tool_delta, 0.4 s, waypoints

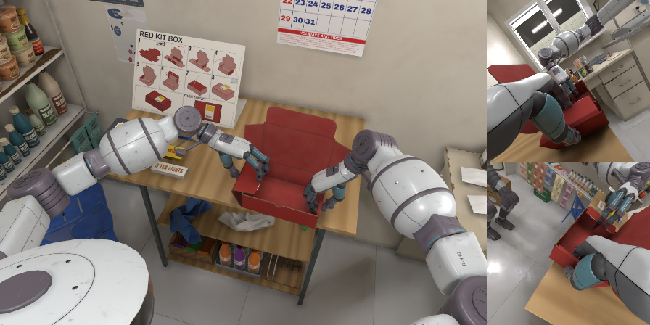R 269 869 654, 20 98 -6, -95 20 22, 5, tips 30 72 142, 30 98 154, 6 96 155. L 37 828 738, 46 87 -16, -82 49 29, 56, tips 21 -11 155, 29 -86 153, 5 -90 153. Base. Camera 1720, 1 72 69, 100 -2 0

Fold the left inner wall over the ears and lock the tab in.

R500500516505501501495t502521485i500487499m500492500 L498504517467500500478t503462492i500530493m501523496 B500500500
